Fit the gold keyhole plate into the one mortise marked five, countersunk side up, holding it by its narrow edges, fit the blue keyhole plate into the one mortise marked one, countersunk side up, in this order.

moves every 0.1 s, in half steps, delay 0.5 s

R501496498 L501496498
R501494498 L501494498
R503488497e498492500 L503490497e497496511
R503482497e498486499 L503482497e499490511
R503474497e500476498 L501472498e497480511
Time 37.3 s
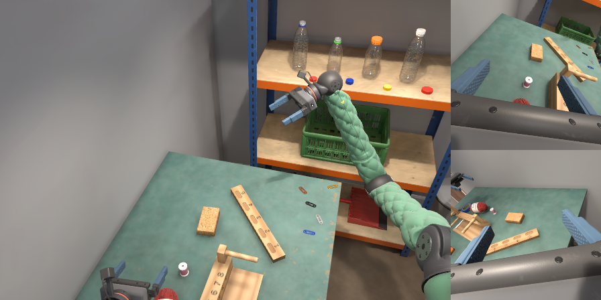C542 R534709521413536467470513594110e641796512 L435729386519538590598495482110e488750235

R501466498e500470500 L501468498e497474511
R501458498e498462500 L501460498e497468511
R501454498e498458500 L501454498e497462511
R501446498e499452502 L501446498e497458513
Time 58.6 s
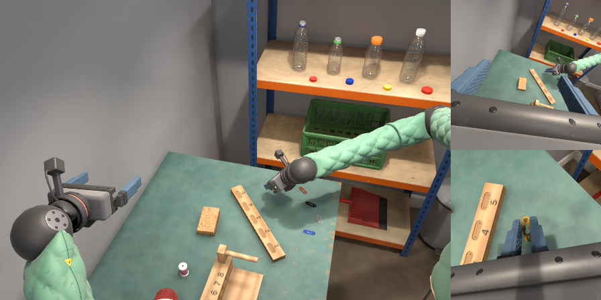C542 R524770494453577544568501573014e672711506 L434644386519538590598495482110e488666235

R446504489500520498500e412532494
R446508489498522499500e408534489
R446510489498526499500e402538482
R450510490500526498500e408536478
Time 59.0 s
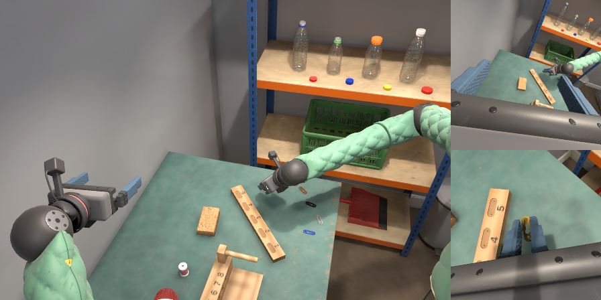C542 R519770493456577546573501568014e663710509 L435644386519538590598495482110e488666235

R459510492500524500500e420532477
R471510493500518500500e439526481
R484506494500510500500e459520484
R493502496500506500500e474514488
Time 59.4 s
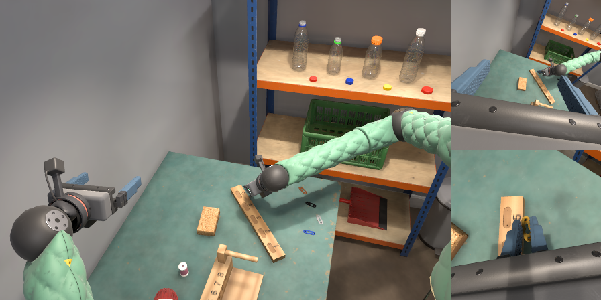C542 R507772492465578552583501556014e646715509 L434644386519538590598495482110e488666235

hold
hold
hold
hold
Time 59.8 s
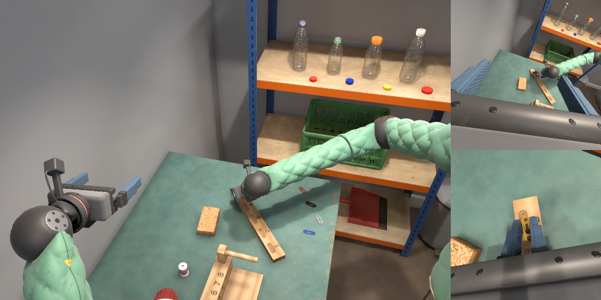C542 R498775491474578556591500542014e631720506 L434644386519538590598495482110e488665235

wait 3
R502496501
R501498504
R500500506
R500502506
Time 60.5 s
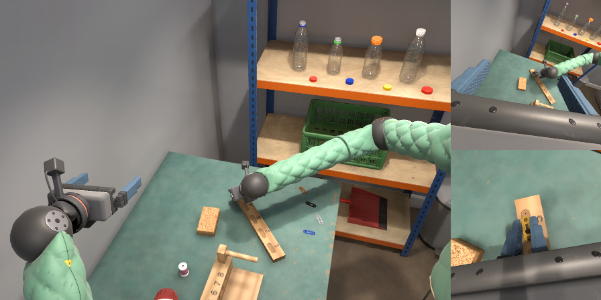C542 R498776490475579557591500540014e629721505 L434644386519538590598495482110e488665234

R500502506
R499500504
R499500504
R499500504
hold
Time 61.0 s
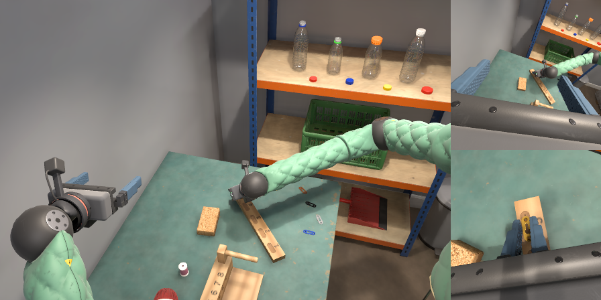C542 R497776491475579557591500540014e629721505 L435644386519538590598495482110e488665235

R500498500
R501496498
hold
R502496500
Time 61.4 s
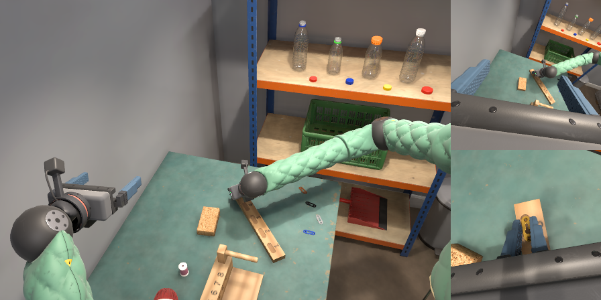C542 R497777493475579557592500540014e629721505 L435644386519538590598495482110e488665234

hold
hold
hold
R501496498500500500510
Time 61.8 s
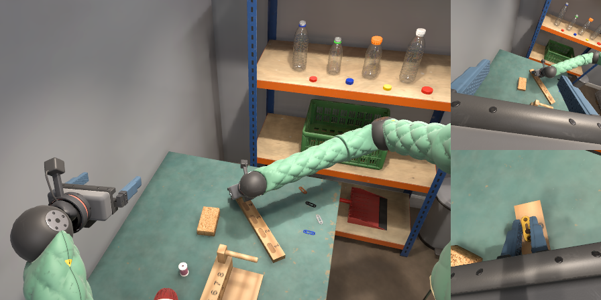C542 R497778493475579557592500540014e629721505 L435644386519538590598495482110e488665235

R502496500500500500507
hold
hold
hold
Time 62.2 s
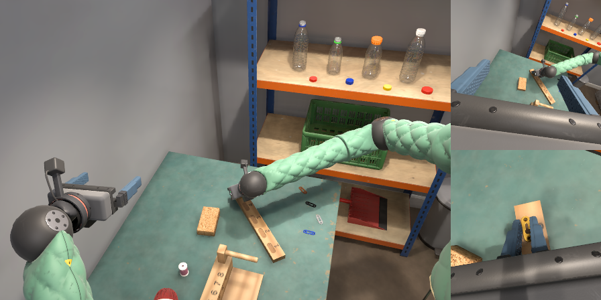C542 R497778494475578557591500540014e629721505 L435644386519538590598495482110e488665235

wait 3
R501496496
hold
hold
R502478500502494501540 L516504504498494500460
R501458506502488501540 L532512512498490499460
R505438519505484503540 L551520520495484497460
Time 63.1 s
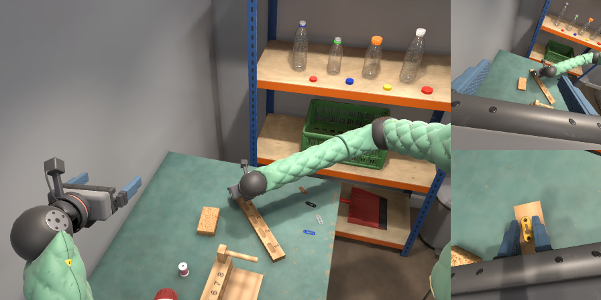C542 R497778494475579557591500540021e629720505 L435644386519538590598495482110e488665234

R508426533507482504540 L565532527495482497460
R511422551508480506540 L574540532495480497460
R513426567507478504536 L580550539493480498460
R515438575505478505500 L580550537493480498479
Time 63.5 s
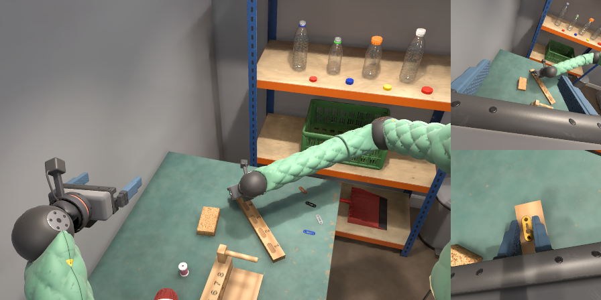C542 R496776494474578557591500542021e630720506 L435645386517539590598495483110e488665234

R514442579505480505500 L580556537493480498500
R515454575505482505500 L577556536495480497500
R513462565505486503500 L577558536495480497500
R511474545502492501500 L576560532493480498500
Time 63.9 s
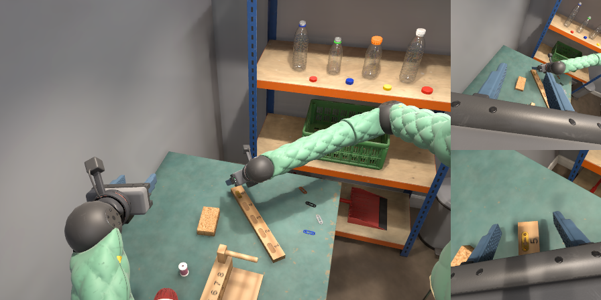C542 R498762501464575556584500554094e636706514 L448652393506542591600492497049e489663229

R507482529502496501500 L577562534493480496500
R505490513 L575564536493480496500
L573564535493478498500
L575564534493478498500
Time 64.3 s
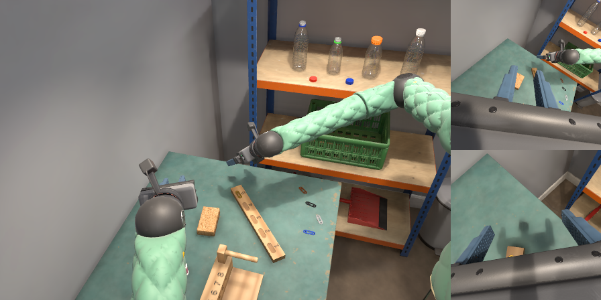C542 R501750518453571553575500566110e646685522 L465665402493546588599491512028e488656229

L575564534495480497500e499574575
L573566533495480497500e502568578
L574570532493480498500e505570583
L570566531493480498500e507566585
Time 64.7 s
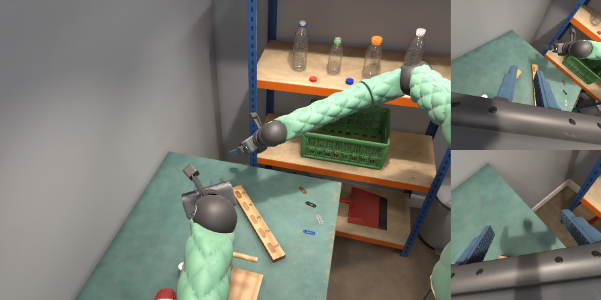C542 R502747525451570552572500569110e649677524 L481678410482551584596489527028e487663238

L573572533493480498500e513568590
L568568532493480498500e519566588
L568570532493480498500e523566589
L568572530495480497500e526562586
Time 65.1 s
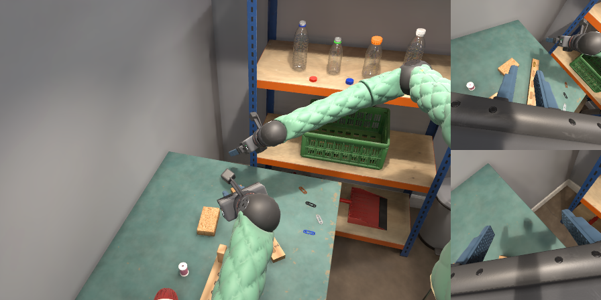C542 R502747525451570552572500569110e649677524 L497693418470555578590489542028e486679253

L567574528495478497500
L565574529493478498500e535558588
L566576531493480498500e520516594
L565574529493480498500e503472598
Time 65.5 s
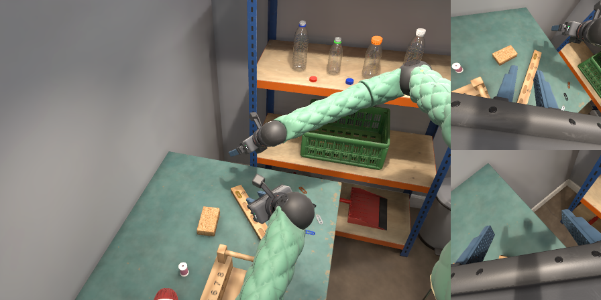C542 R502747525451570552572500569110e649678524 L512709425460559570582490556028e489693270

L563576527493480498500e506466604
L563580527493480498500e520484602
L560578526493480498500e532506593
L558578526493480496500e535504594
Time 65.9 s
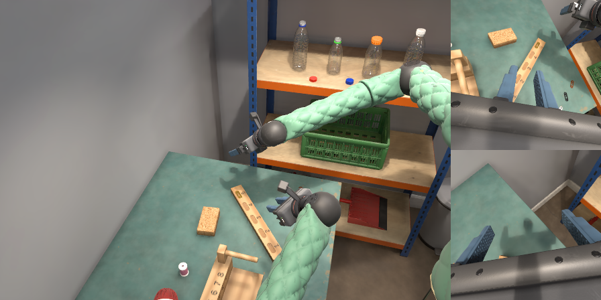C542 R502747525451570552572500569110e649678524 L526726432451563560572491568028e496707288

L558580524493480496500e534480607
L553578521493480498500e536482598
L549576520495480497500e552520580
L539568517495480495500e554550550
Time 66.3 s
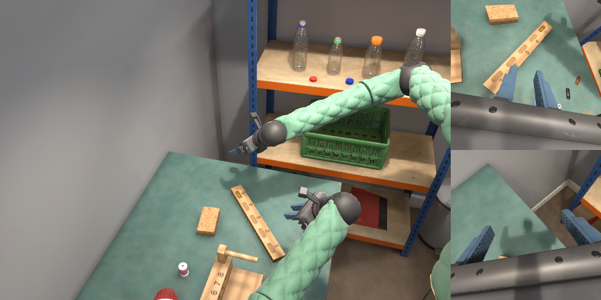C542 R502747525451570552572500569110e649678524 L539743439444567549561493579028e498702309

L534558512493480496500
L524544506495484497500
L520536505498488499500
L513522503498492499500
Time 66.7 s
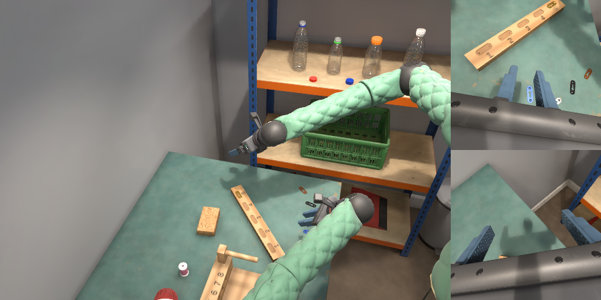C542 R502747525451570552572500569110e649678524 L551761445439570537548496588028e505700330

L508512500
L504504499500498500500
hold
hold
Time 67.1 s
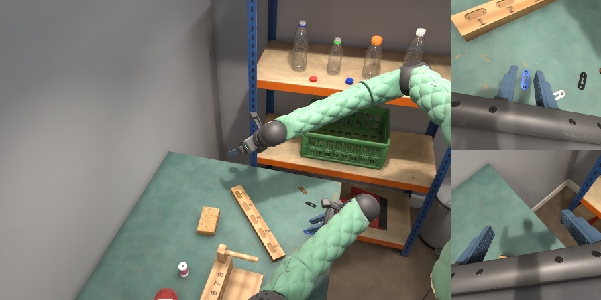C542 R502747525451570552572500569110e649678524 L558775448436573525535499594028e516710338

hold
hold
hold
L501494496
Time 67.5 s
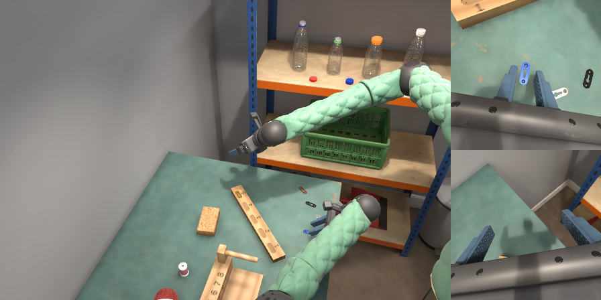C542 R502747525451570552572500569110e649678524 L560778449435573521531500595028e519713340

hold
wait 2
L500500498
L498502499
L496504499
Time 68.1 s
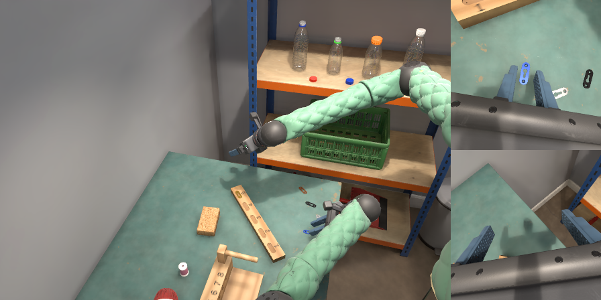C542 R502747525451570552572500569110e649678524 L560778449435573521531500595028e519713340

L494504500
L494504500
L494504500
L496506499
L498506500
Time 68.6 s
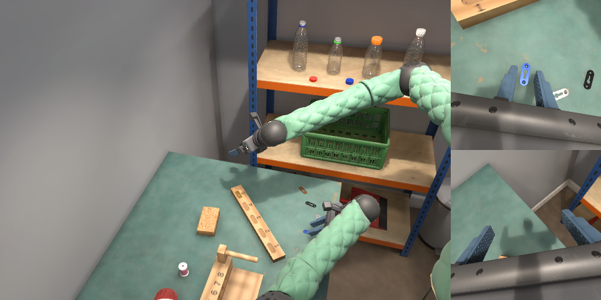C542 R502747525451570552572500569110e649678524 L559779449435573521531500595028e519713340

L498504500
L500502498
L501502498
L501502498
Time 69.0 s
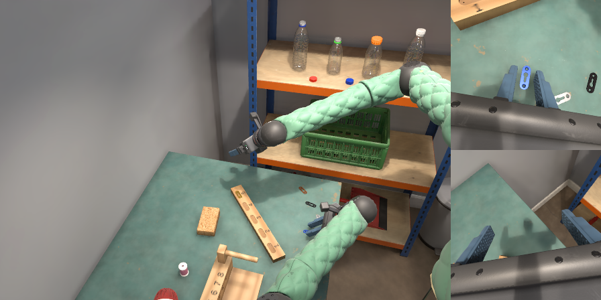C542 R502747525451570552572500569110e649678524 L557780449435573521531500595028e519713339

L501502498
L501504498
L501496498
hold
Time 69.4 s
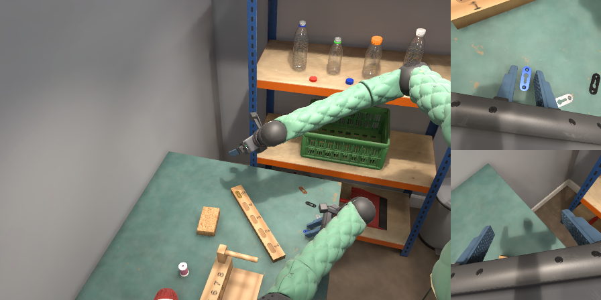C542 R502747525451570552572500569110e649678524 L557782449435573521531500595028e519714339

hold
hold
hold
hold
L501498498500500500484
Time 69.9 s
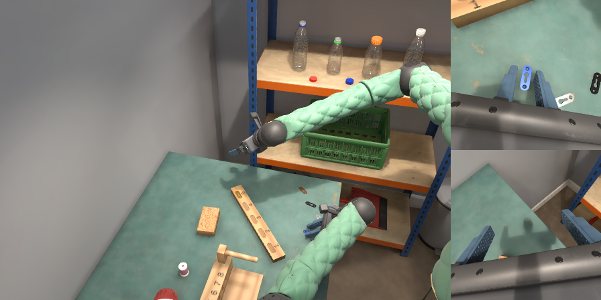C542 R502747525451570552572500569110e649678524 L557782449435573521531500595028e519714339

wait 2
L502496500
hold
L501496498500498500496
hold
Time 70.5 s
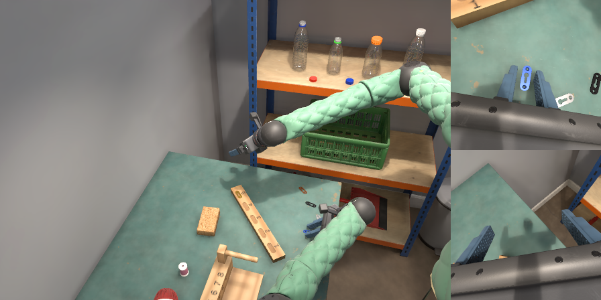C542 R502747525451570552572500569110e649678524 L557782449435573521531500595028e519714339

hold
L497486497500510500500
L492472494498520499500
L482460486498528499500
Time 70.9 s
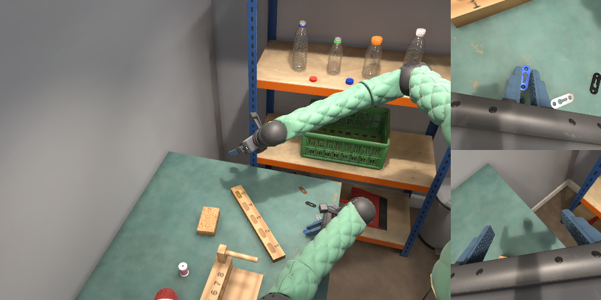C542 R502747525451570552572500569110e649678524 L557782450435573521531500595014e519714339

L470456479499532496500
L453460469499534496500
L442466461497536497500
L440478458497536497500
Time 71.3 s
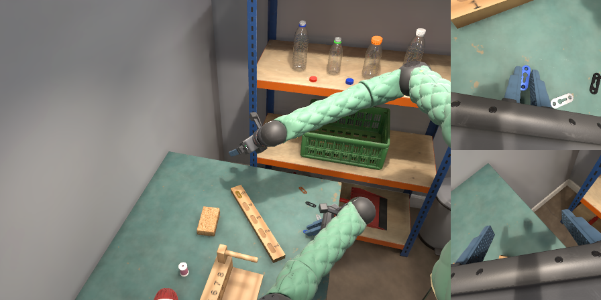C542 R502747525451570552572500569110e649678524 L557781449436573522533500594014e518713339

L437486456497536497500e443436424
L440496460498536499500
L442502461497536497500
L450510465497534497500
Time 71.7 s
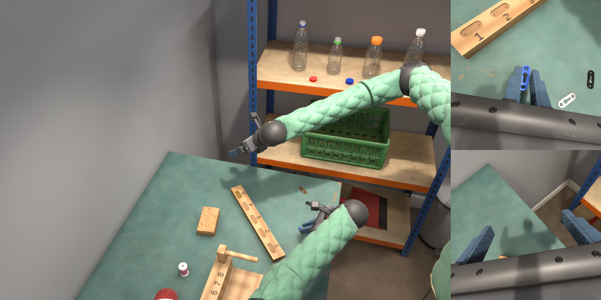C542 R502747525451570552572500569110e649678524 L550773445444575535553501585014e506703329

L460512471499534496500e474456449
L469512477500530498500
L477510483500522498500
L489510488498514499500
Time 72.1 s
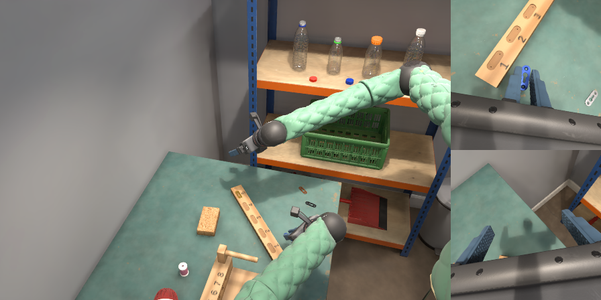C542 R502747525451570552572500569110e649678524 L536771437456577547574501567014e494689312

L494506493498508499500
L499500496500504500500
hold
hold
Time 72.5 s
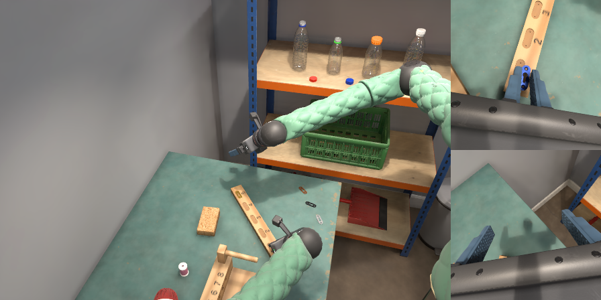C542 R502747525451570552572500569110e649678524 L527773431471578555588501547014e488680299

L501498498
hold
L500500502
L499502504
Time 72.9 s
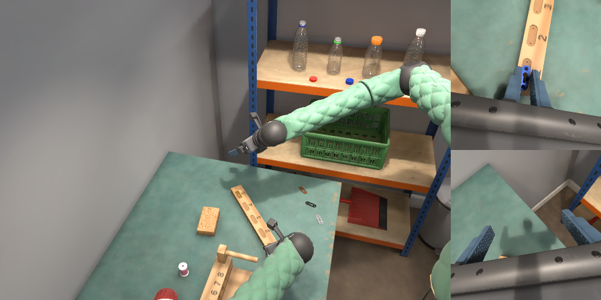C542 R502747525451570552572500569110e649678524 L525775429475579556592500540014e487678297

L498502507
L498502507
L500502506
L500502506502500500500
L499500504
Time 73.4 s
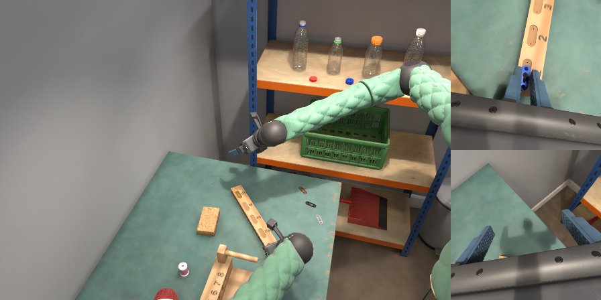C542 R502747525451570552572500569110e649678524 L524776430475579556592500540014e487678297

L499500502e502496514
Le502496514
hold
L501500498
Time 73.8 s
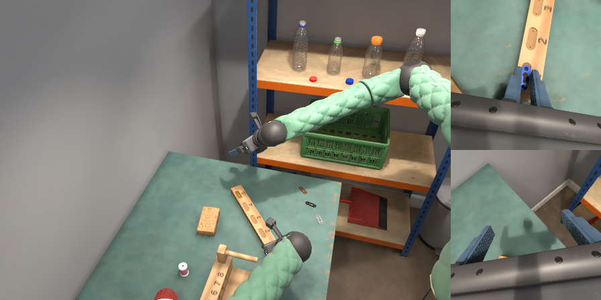C542 R502747525451570552572500569110e649678524 L524777432475579556592500540014e487679298

L501502498
L501502498
L501496498
hold
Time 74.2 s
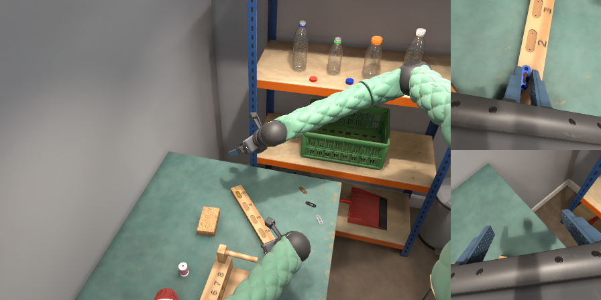C542 R502747525451570552572500569110e649678524 L523777433475579557592500540014e487679299

hold
hold
hold
hold
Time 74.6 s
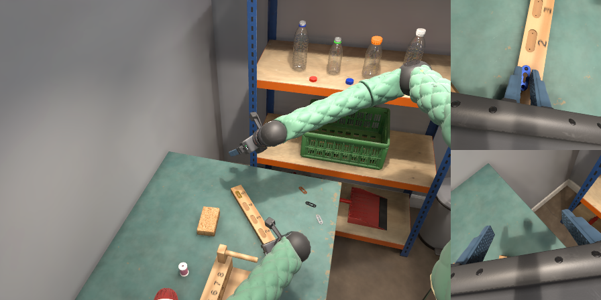C542 R502747525451570552572500569110e649678524 L523778433475579557592500540014e488680299

L501498498500500500510
L501498498500500500507
hold
hold
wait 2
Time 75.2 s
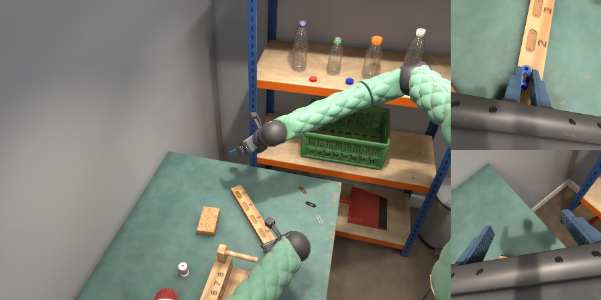C542 R502747525451570552572500569110e649678524 L523777433475579557592500540014e487680299

L510482498500500500540
L518464497500500500540
L527446493500500502540e497474511
L536434487500500502540e494466508
L540432479500500500540e493462504
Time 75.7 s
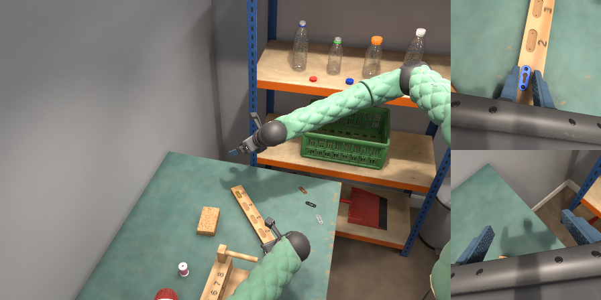C542 R502747525451570552572500569110e649678524 L523778433475579556592500540021e487680299

L542436477500500500528e495468503
L536444480500500500500e494470501
L529458486e497480505
L516474492e500490506
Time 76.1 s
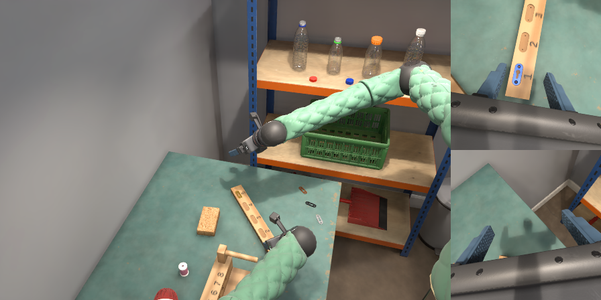C542 R502747525451570552572500569110e649678524 L527769432475579557592500540072e487677299

Le499494504
hold
hold
hold
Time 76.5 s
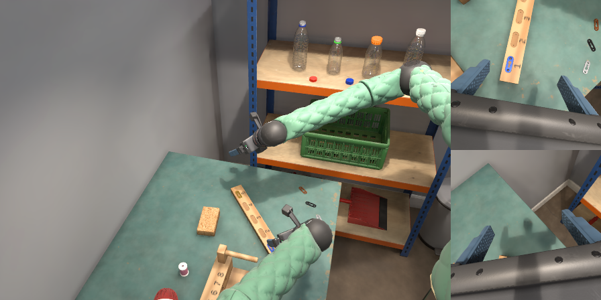C542 R502747525451570552572500569110e649678524 L535757428475579556592500540110e485669298

hold
hold
hold
hold
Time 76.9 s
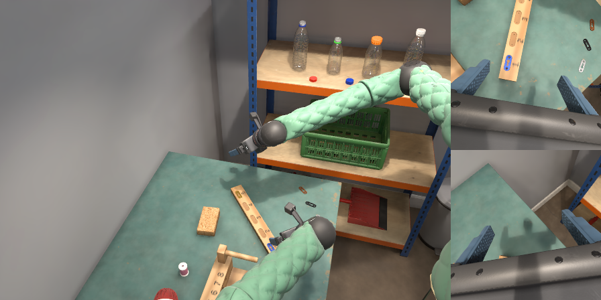C542 R502747525451570552572500569110e649678524 L536755427475579556592500540110e485667298

hold
hold
hold
hold
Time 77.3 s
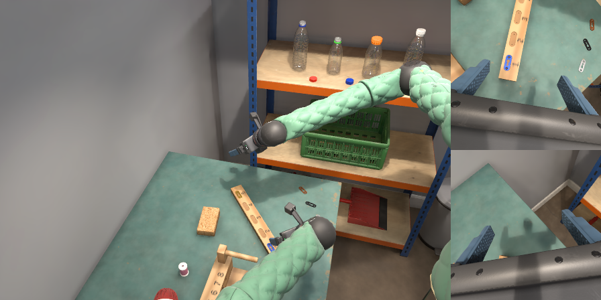C542 R502747525451570552572500569110e649678524 L536755427475579556592500540110e485667298

hold
hold
hold
hold
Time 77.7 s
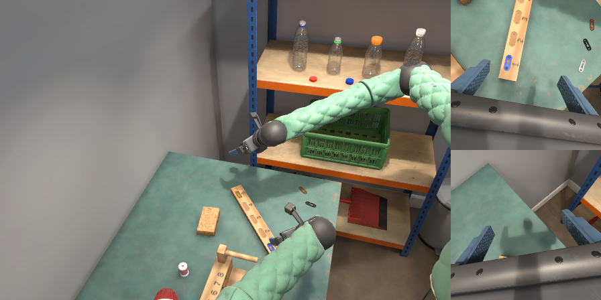C542 R502747525451570552572500569110e649678524 L536755427475579556592500540110e485667298

done
